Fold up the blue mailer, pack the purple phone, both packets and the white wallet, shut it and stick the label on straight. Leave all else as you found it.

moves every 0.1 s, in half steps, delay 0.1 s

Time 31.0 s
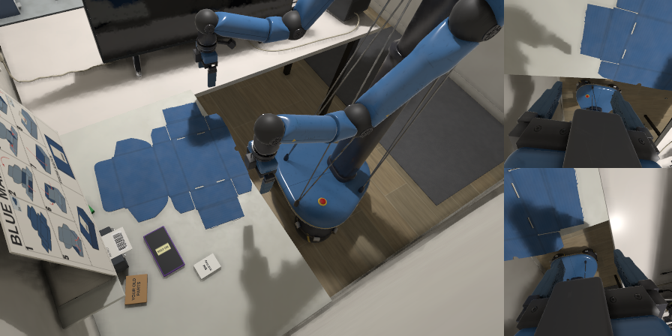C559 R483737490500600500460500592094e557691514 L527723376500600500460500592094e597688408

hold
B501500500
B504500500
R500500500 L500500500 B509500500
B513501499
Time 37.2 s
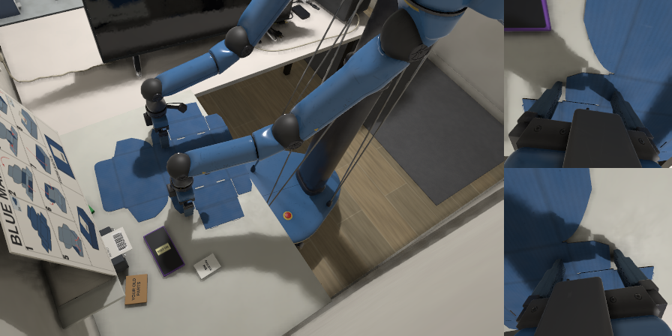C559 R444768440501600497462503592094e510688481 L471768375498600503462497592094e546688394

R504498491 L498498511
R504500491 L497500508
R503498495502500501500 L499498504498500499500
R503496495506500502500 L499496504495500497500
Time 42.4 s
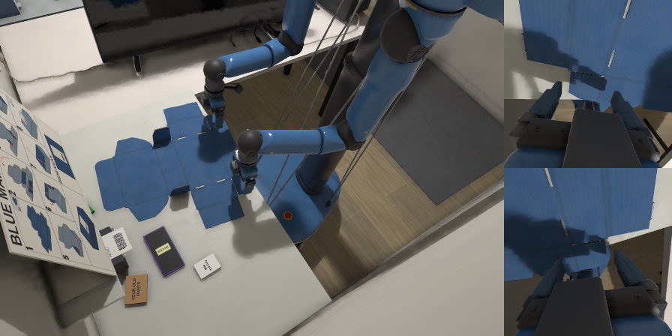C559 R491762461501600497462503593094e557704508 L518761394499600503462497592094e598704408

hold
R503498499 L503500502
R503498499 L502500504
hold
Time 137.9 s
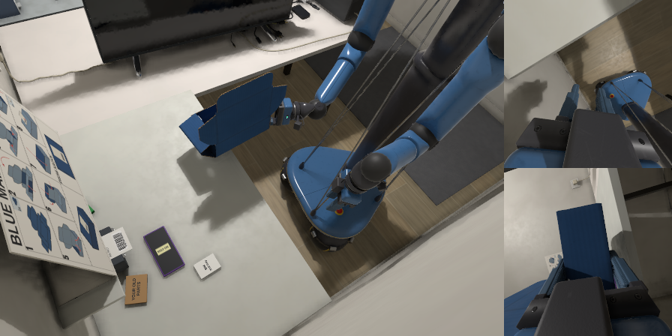C559 R527741452401504488505600495077e625704520 L586736363479598502513501599034e657704410

R508496510507508507500
R503498507504504505500
hold
hold
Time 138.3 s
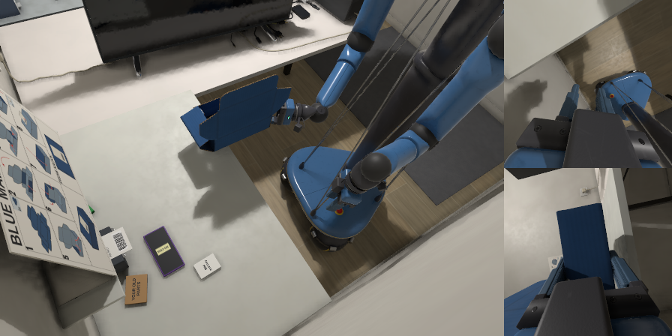C559 R529740454400500494500600499077e625704519 L586736363479598502513501599034e657704410

hold
B502500500
B508500500
B517499500
B524499500
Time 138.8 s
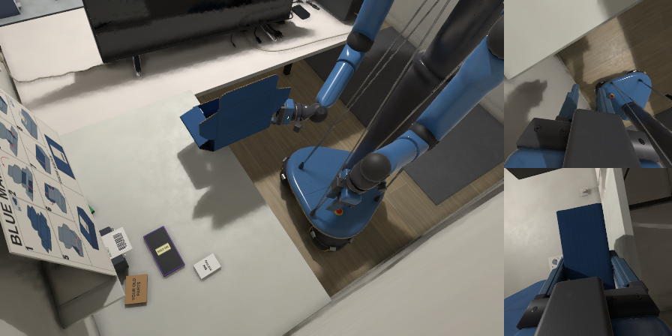C559 R528740454400500494500600499077e623704518 L585735363479598502513501599034e655704410

B530499500
B533499500
B533499500
B529500500
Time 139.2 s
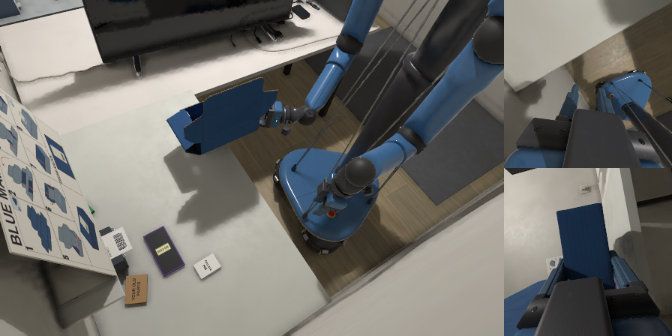C559 R516740449400500494500600499077e612704514 L573736358479598502513501599034e644704405

B525500500
B518499500
B510499500
hold
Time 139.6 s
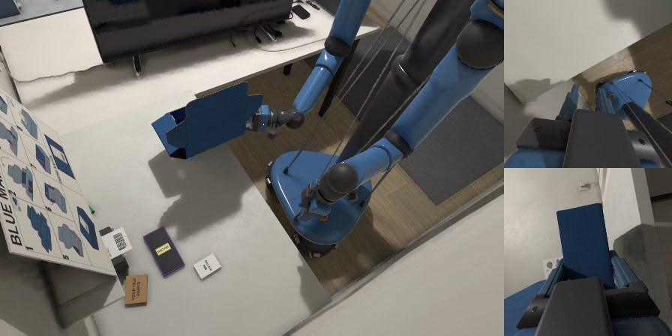C559 R505740445400500494500600499077e601704509 L562736354480598502513501599034e633704401

hold
hold
hold
hold
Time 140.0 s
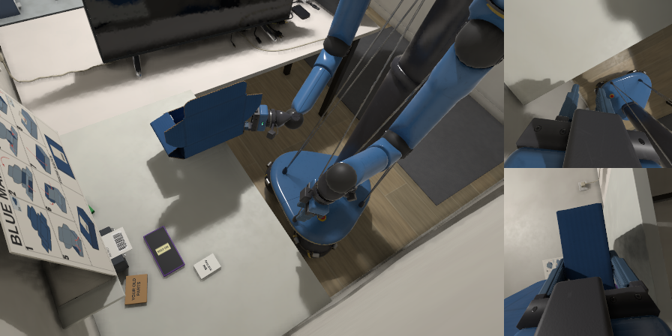C559 R505740445400500494500600499077e601704509 L562735354479598502513501599034e633704401

hold
L498500499
hold
hold
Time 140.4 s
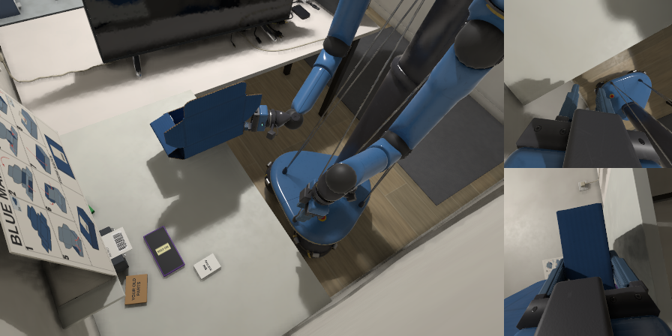C559 R504740445400500494500600499077e601704509 L562736354479598502513501599034e633704401

R500524500
R498552499
R498564499
R498560499501500498500
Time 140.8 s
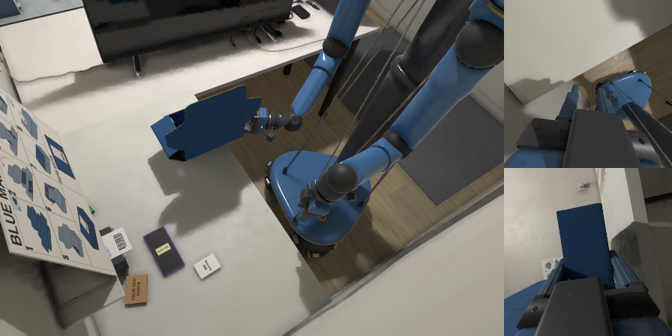C559 R505746445400499494499600499077e599704506 L562735354479598502513501599034e633704401

R498546499
R500532500
R502522501
R502516501
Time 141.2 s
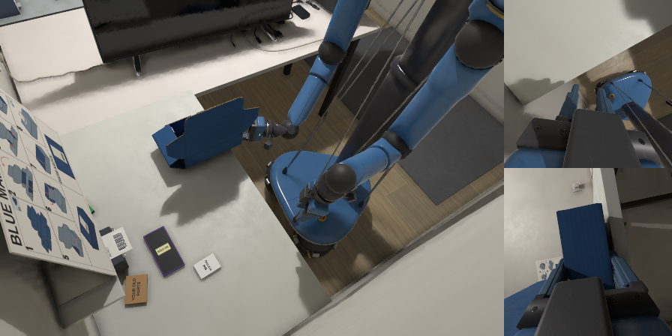C559 R504756444400500494500600500077e595704499 L562736354479598502513501599034e633704400

hold
R500502500
hold
hold
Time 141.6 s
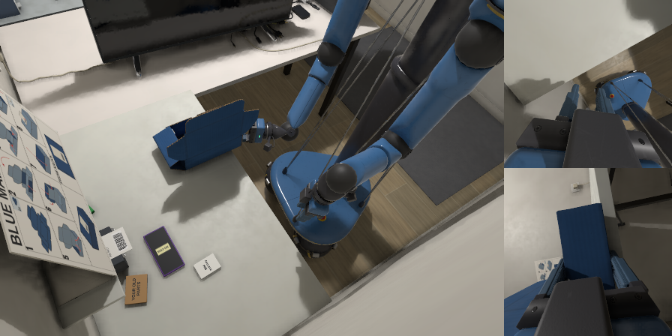C559 R504759445400500494500600500077e593704498 L562736354479598502513501599034e633704401

R500500500500500500517
hold
hold
hold
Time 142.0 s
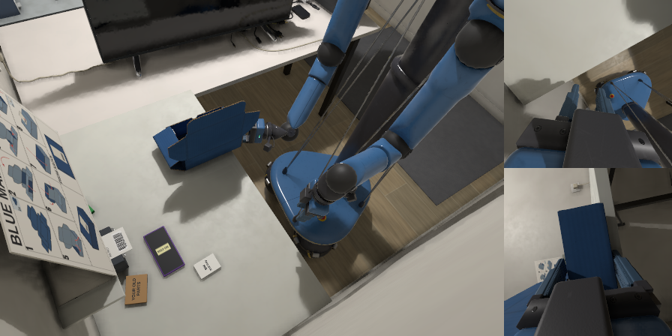C559 R504759445400500494500600500092e593704497 L562736354479598502513501599034e633704401

R502500501
R516500501
R530498502
R545498502
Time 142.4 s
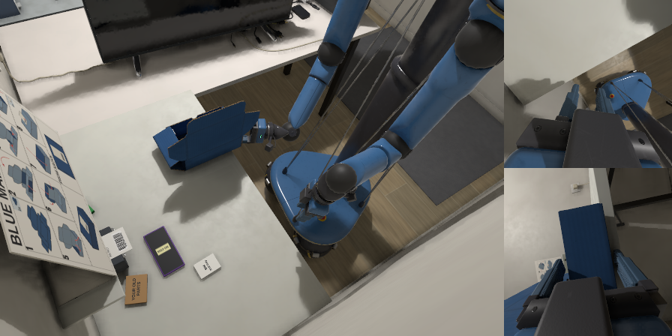C559 R507759445400500494500600500094e594704498 L562736354479598502513501599034e633704400

R553500505
R553500505
R548500504
R535500502
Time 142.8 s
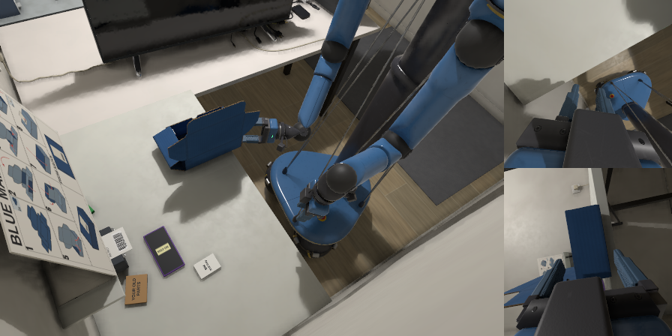C559 R518759445400500494500600500094e598704503 L562736354479598502513501599034e633704400

R519500501
R507498500
hold
R500500500
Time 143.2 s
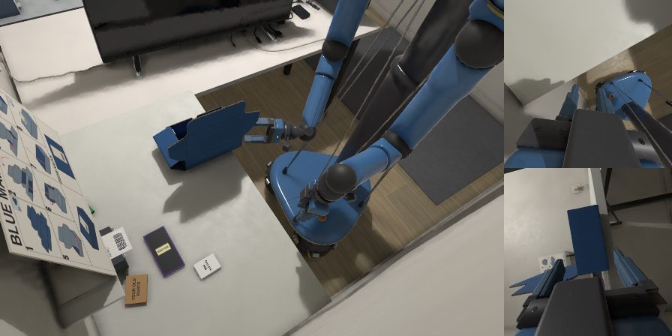C559 R522759446400500494500600500094e598704505 L562736354479598502513501599034e633704400

hold
R497496505504498501493
R484480530522490508500
R475466558540480516487
R480462564554476517500
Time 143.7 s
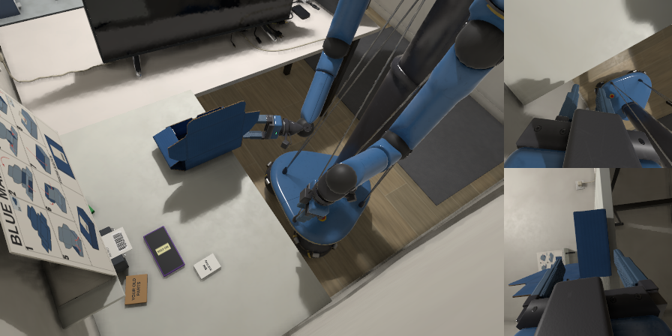C559 R519756450401497488496599511094e600704509 L562736354479598502513501599034e633704400

R491464552563478514481
R497468537567480512500
R499472523571480510493
R497476515574480509500
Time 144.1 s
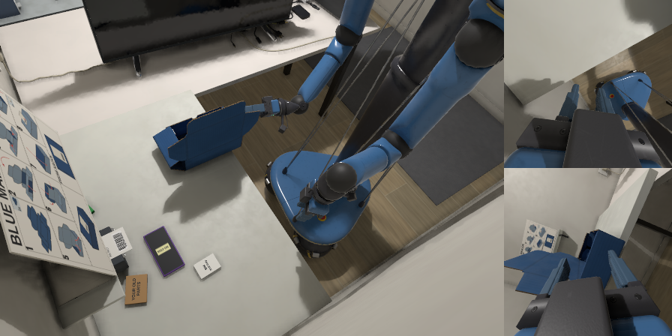C559 R517749460405498470481582554068e613702524 L562735354479598502513501599034e633704401

R498480511573482507493
R494486508574480505500
R491488506573478507494
R491490503571476505500
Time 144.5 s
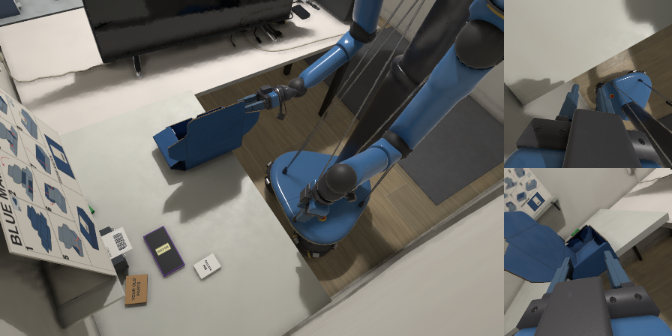C559 R516745462410514459467540586055e626698526 L562736354479598502513501599034e633704400

R490492500568476503493
R490496500554478503500
R494498498539480503500
R496498499532482500500
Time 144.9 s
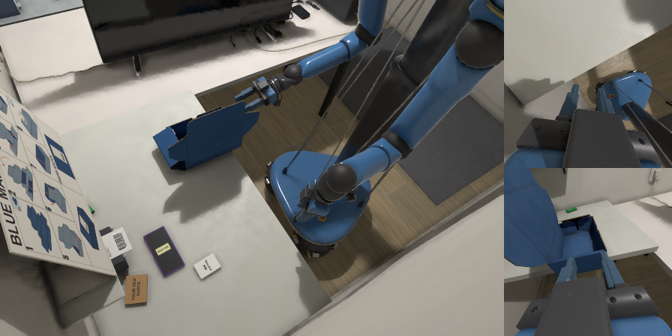C559 R514743463416530455453501588047e630698522 L562736354479598502513501599034e633704400

R494496498532482500497
R493496495539474503500
R493498495549464502500
R494498491550456501500
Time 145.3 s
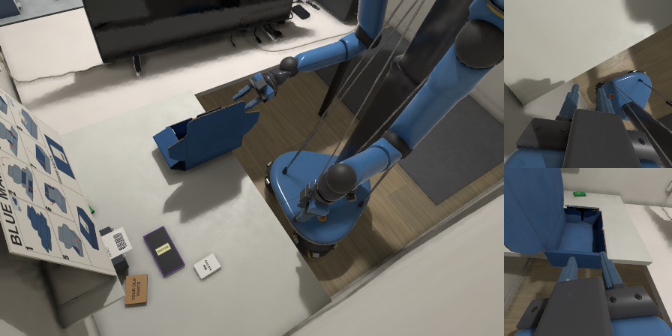C559 R513743462425544451437473573044e630698519 L562736354479598502513501599034e633704400

R495498489549452500500
R499498487543450498500
R500500486538450497500
R499500484532450495500
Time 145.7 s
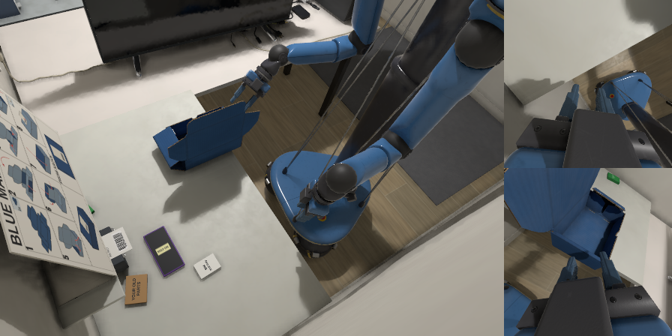C559 R512742459445563446417455532044e622701514 L562736354479598502513501599034e633704401

R501500484529448493500
R501502484524448490500
R500502483520452485500
R497502483518456481500
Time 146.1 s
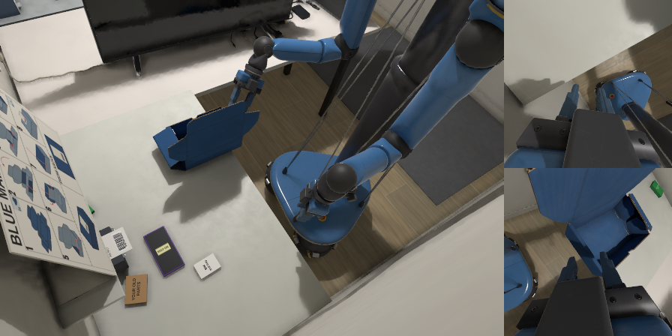C559 R512743456470577443410457489044e608704509 L562736354479598502513501599034e633704401

R496500485516458480500
R493500485515464474500
R491498484516470470500
R490496486518480466500
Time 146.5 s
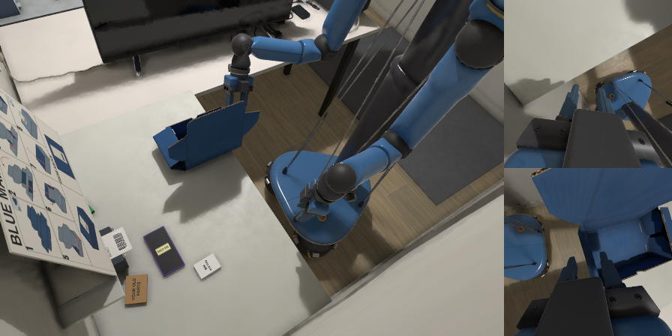C559 R510743452501586449413476458044e589704504 L562736354479598502513501599034e633704401

R489494488518488466500
R491494492511492476500
R495496497505496489500
hold
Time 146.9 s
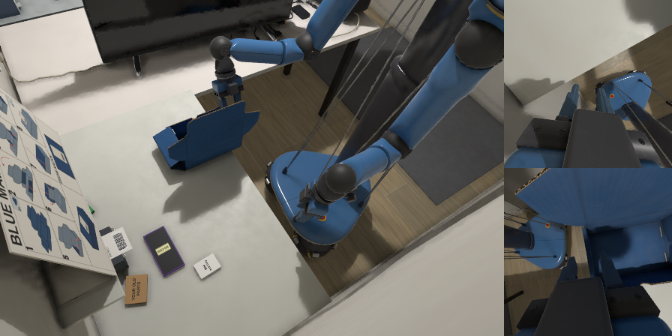C559 R508742450523588459414498448044e571699498 L562736354479598502513501599034e633704401

R502498501
hold
hold
R500528500
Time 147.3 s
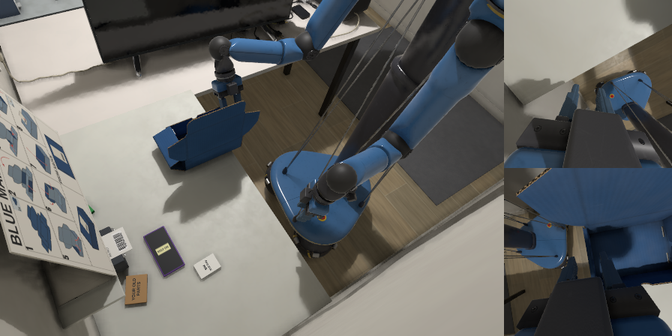C559 R508742450524588460414500448044e570699498 L562735354479598502513501599034e633704401

R500556500
R500566500
R499562502
R499550502
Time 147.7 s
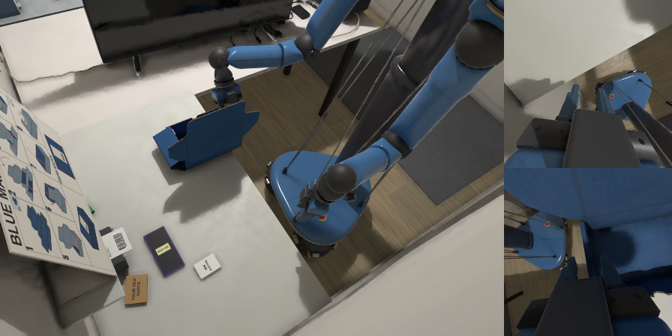C559 R508754450524588459415500448044e570699498 L562736354479598502513501599034e633704400

R500538500
R500520500
hold
hold
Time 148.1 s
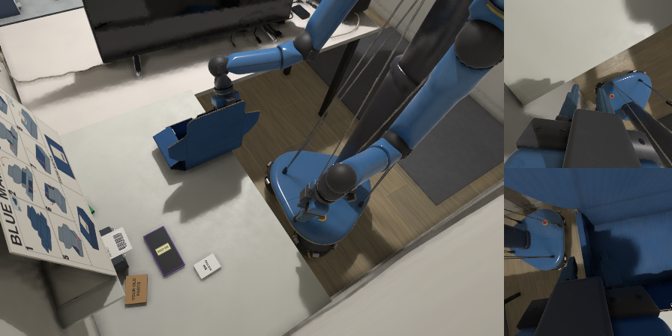C559 R508760450524588459414500448044e570699498 L562736354479598502513501599034e633704400

R502500501500500500463
hold
hold
hold
hold
